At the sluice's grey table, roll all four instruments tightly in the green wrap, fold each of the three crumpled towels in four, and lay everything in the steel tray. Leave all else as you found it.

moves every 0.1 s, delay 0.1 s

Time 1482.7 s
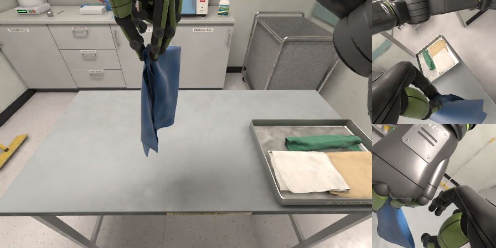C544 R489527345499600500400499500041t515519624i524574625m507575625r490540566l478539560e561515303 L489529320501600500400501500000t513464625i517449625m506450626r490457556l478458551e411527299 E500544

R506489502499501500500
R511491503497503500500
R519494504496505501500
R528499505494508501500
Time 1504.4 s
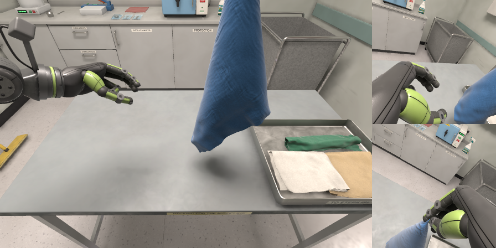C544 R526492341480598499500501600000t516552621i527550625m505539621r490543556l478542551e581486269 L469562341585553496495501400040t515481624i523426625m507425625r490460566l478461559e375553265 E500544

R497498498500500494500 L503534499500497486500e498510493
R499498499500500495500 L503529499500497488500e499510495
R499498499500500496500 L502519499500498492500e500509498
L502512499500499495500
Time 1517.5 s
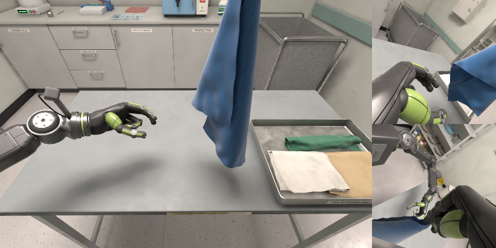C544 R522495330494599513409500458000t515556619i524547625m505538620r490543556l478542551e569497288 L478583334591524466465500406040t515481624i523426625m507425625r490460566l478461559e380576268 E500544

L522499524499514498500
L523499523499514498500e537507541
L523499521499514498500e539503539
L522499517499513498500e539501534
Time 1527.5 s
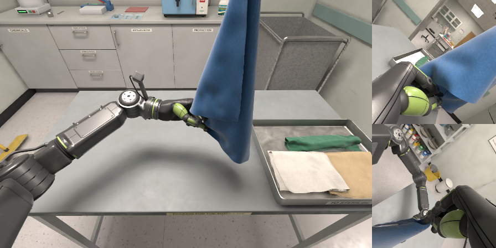C544 R523496330496599511405499470000t515556619i524548625m505538620r490543556l478542551e572497288 L515584335566514427426500433000t516456624i522450626m506455625r490457556l478458551e416589298 E500544

R502499502498517501500 L498498497500496500500
R502499502498517500500 L497498497500496500500
R501499502498517500500 L497498498501496500500
R501500502497517501500 L497498498501495501500
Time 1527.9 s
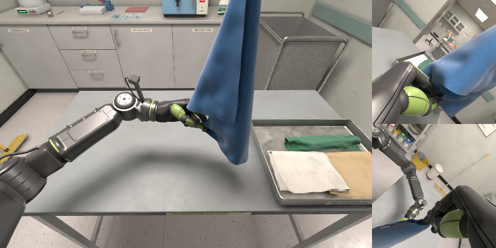C544 R523496332498600509400498494000t515556619i524548625m505538620r490543556l478542551e578497286 L514584334571515431430500428000t516457624i522450626m506455625r490457556l478458551e412589296 E500544

R501500502497517501500 L497498498500495501500
R501499503498517500500e505495491 L497498498500496500500
R501499503498516500500 L497498497501496500500
R501499501498516500500 L497498497501496500500
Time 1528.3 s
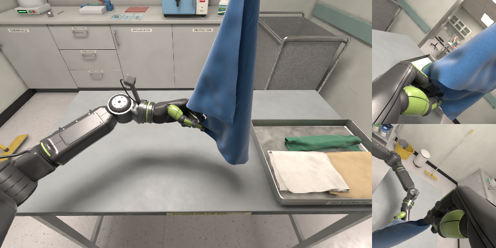C544 R524496334499600505402498521000t515556619i524547625m505538620r490543556l478542551e582496282 L513583334575516436435500424000t516457624i522450626m506455625r490457556l478458551e408588294 E500544

R502500502498517500500 L497498497500496500500
R502499503498517501500 L498498497500496501500
R502500503498517501500 L498498498501495501500
R501500502498517501500 L497498498501495500500
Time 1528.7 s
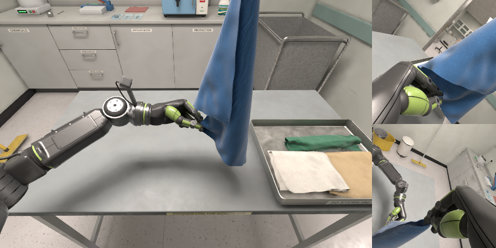C544 R524496335499600502411499545000t515556619i524547625m505538620r490543556l478542551e584494279 L512583334579517441440500420000t516457624i522450626m506455625r490457556l478458551e405588292 E500544

R501499502498516501500e500493490 L497499497500495500500
R501499501498516501500 L497498498500495501500
R501499501499517501500 L497498498500494501500
R502500502500517501500 L497498497501493500500
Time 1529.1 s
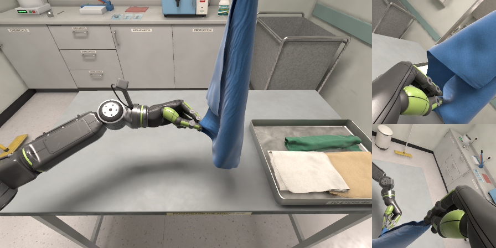C544 R525497336498600499425499566000t515556619i524547625m505538620r490543556l478542551e585492275 L511582334583518448447500415000t516457624i522450626m506455625r490457556l478458551e401586290 E500544

R502500502500517501500 L497498497501494500500
R502499502499517501500 L497498498500494501500
R502500502499517501500e498498498 L498498498500493501500
R501500502500517501500 L498498497500493500500
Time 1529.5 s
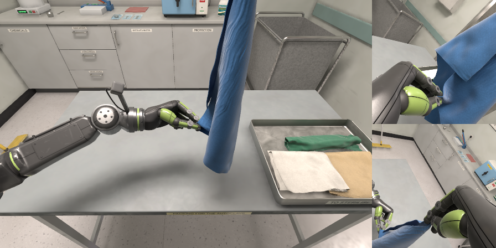C544 R526497338497600499442499581000t515556619i524547625m505538620r490543556l478542551e585490272 L509582333587519455454500411000t516457624i522450626m506455625r490457556l478458551e397584288 E500544

R502500502499517501500 L497498497500494500500
R501499501499516502500 L497498497500494501500
R501499501500516502500 L497498497501493501500e490479499
R502499502500517501500 L498498497501493500500
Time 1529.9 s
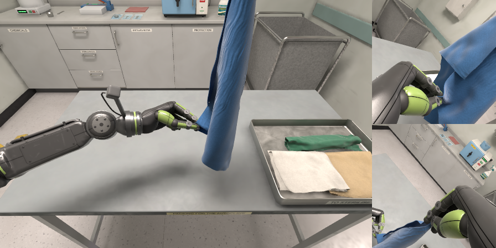C544 R526497339494600500467499594000t515556619i524547625m505538620r490543556l478542551e584488270 L508582333592520465465500406000t516457624i522450626m506455624r490457556l478458551e393579286 E500544

R502500502499517501500 L499498497500494501500
R502500502499517501500e493498501 L499498497500494501500
R502500502499516501500 L501497495500495500500
R502500502499516501500 L498498497500494500500
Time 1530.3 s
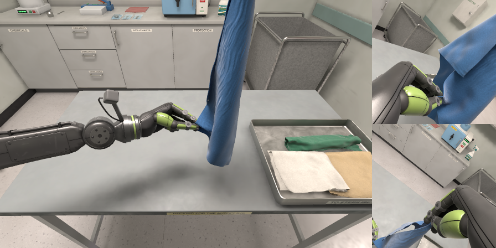C544 R527498341493600500492499600000t515556619i524547625m505538620r490543556l478542551e581486269 L508581332595520474474500404000t516457624i522450626m506455624r490457556l478458551e390565287 E500544

R502499501499514501500 L496499499500494501500
R501499500500512501500 L496499499501494501500
R501500500500509501500e496500503 L498500498500496501500
R501500500500506500500 L499500498500498501500
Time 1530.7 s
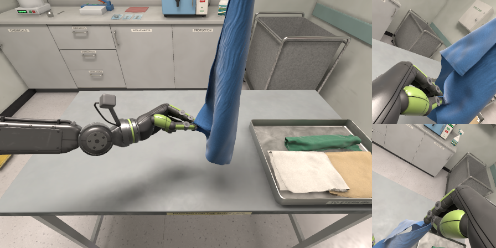C544 R527498342492600501513500599000t515556619i524547625m505538620r490543556l478542551e577485268 L506581332596520482482501402000t516457624i522450626m506455624r490457556l478458551e391547290 E500544

R502499500500503500500
hold
L501499499
hold
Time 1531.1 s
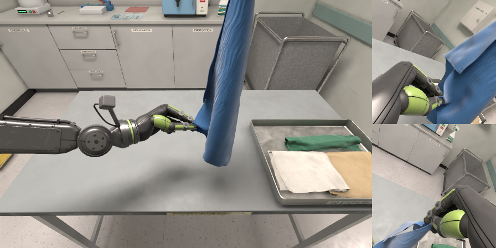C544 R527498342491600502517500599000t515556619i524547625m505538620r490543556l478542551e577485269 L506581332596521483483500401000t516457624i522450626m506455624r490457556l478458551e391545290 E500544

hold
hold
L501499499
hold
L501499499
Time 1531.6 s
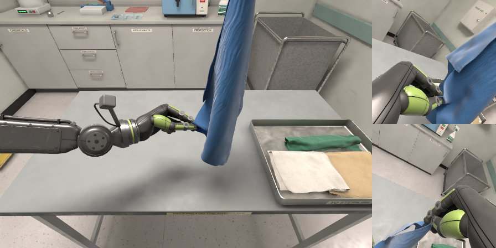C544 R527498342491600502516500599000t515556619i524547625m505538620r490543556l478542551e577485269 L506581332596521483483500401000t516457624i522450626m506455624r490457556l478458551e392545290 E500544

hold
L501499499
hold
hold
hold
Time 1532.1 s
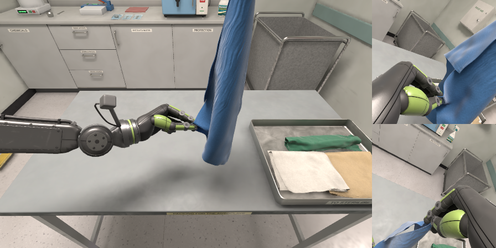C544 R527498342491600502516500599000t515556619i524547625m505538620r490543556l478542551e577485269 L506581332596521483483500401000t516457624i522450626m506455624r490457556l478458551e392545290 E500544

hold
hold
hold
hold
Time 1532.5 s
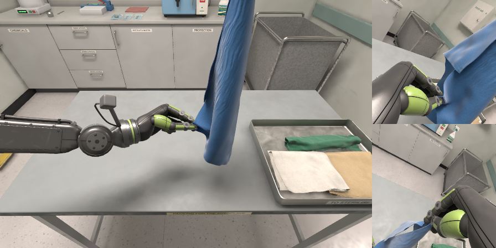C544 R527498342491600502516500599000t515556619i524547625m505538620r490543556l478542551e577485269 L506581332596521483483500401000t516457624i522450626m506455624r490457556l478458551e392545290 E500544

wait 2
R501500499 L498497499500500502500
R502501499 L495494500501500504500
R502502500 L491489501502501507500
R503503501500499500500 L487486502503502510500
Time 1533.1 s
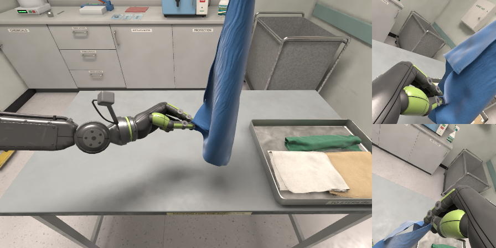C544 R528498342491600502516500599000t515556619i524547625m505538620r490543556l478542551e577485269 L505580333595525483483500402000t516457624i522450626m506455624r490457556l478458551e391543289 E500544

R504504502500498499500 L484483503504503512500
R504505502500498499500 L482481504504504514500
R504505502500498499500 L481480504504504515500
R504505503 L480479503504503516500
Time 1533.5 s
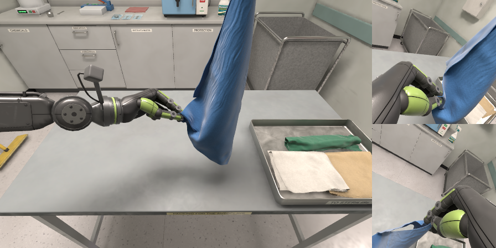C544 R529501344492600501514500599000t515556619i524547625m505538620r490543556l478542551e579486270 L497573334588543481478502403000t516457624i522450626m506455624r490457556l478458551e388534283 E500544

R504505503500498500500 L480479503504503516500
R505506502500498499500 L480479504504503516500
R505506502500498499500 L481480503504504515500
R504506502 L481480503504504515500
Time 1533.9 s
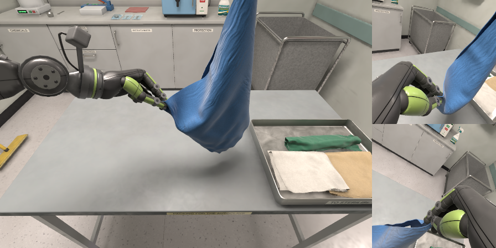C544 R530504345494600501511500599000t515556619i524547625m505538620r490543556l478542551e581487271 L487565336574564480473501404000t516457624i522450626m506455624r490457556l478458551e386526276 E500544

R504506502500498500500 L481480503504503516500
R505508501500498499500 L482480503504502516500
R507512499500498499500 L483482502504500515500
R507516498500498499500 L483483501503498515500
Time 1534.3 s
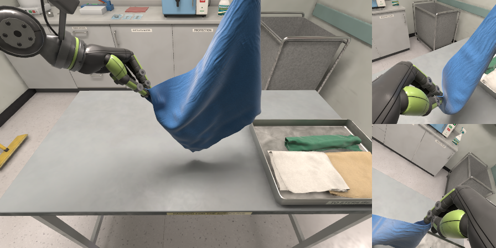C544 R532507347495600500508500600000t515556619i524547625m505538620r490543556l478542551e583489272 L478558338557580482469500405000t516457624i522449626m506455624r490457556l478458551e386521272 E500544

R508519496500498499500 L483483500502495515500
R508523494500498499500 L484483500502494515500
R509524493500498499500 L484484500503493514500m498511493e506486494
R509525493500498499500 L484484500503492514500e506487495
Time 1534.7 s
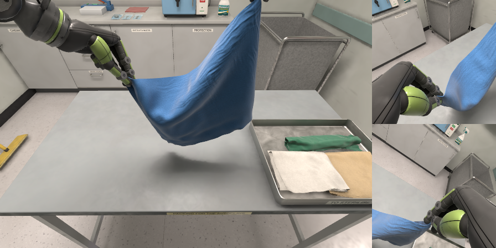C544 R535517345496600500505500600000t515556619i524547625m505538620r490543556l478542551e590491271 L469551339539591488476498403000t516457624i522449626m506455624r490457556l478458551e389513269 E500544

R508525493500499499500 L484484500503492515500e507488496
R508525493500498499500 L484484500503492515500e508490499
R509525494500498499500 L484484500502492514500e507492501
R508524494500498499500 L484484500502493514500e507492502
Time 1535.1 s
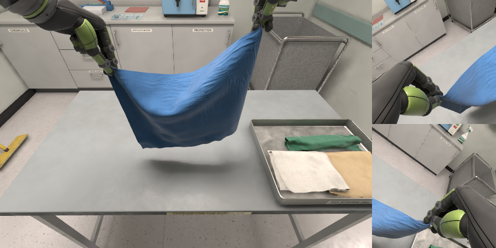C544 R539528342498600500502500600000t515556619i524547625m505538620r490543556l478542551e598495270 L461545340520598496489498401000t517457624i522449626m506455624r490457556l478458551e391509267 E500544

R507522494500498499500 L486487500502494513500
R506518494500499499500 L488489500502494510500
R504512496500499499500 L492492500502495508500
R502507497 L495494499501497505500
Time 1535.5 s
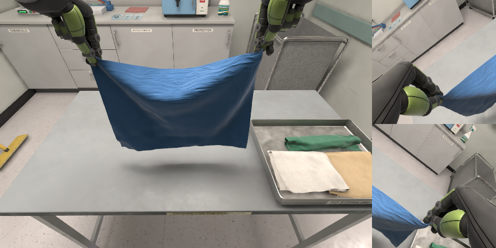C544 R542538340499600500500500600000t515556619i524547625m505538620r490543556l478542551e603498269 L454540340504600500499500400000t517457624i522449626m506455624r490457556l478458551e394505267 E500544

R502503498
L499499499500500501500
R500499499
L500499499
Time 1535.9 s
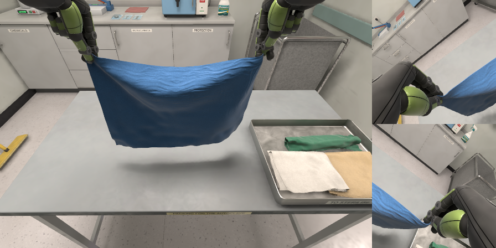C544 R542539340499600500499500600000t515556619i524547625m505538620r490543556l478542551e604499269 L453539341500600500501500400000t517457624i522449626m506455624r490457556l478458551e395503267 E500544

hold
hold
hold
R499499499
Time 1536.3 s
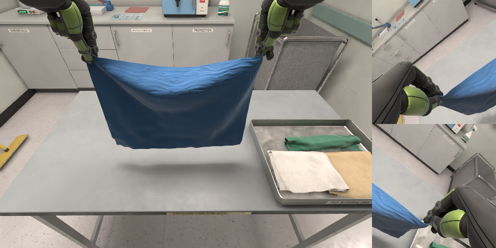C544 R542539340500600500499500600000t515556619i524547625m505538620r490543556l478542551e604499269 L453539341500600500501500400000t517457624i522449626m506455624r490457556l478458551e396503267 E500544

Re498497498
hold
hold
hold
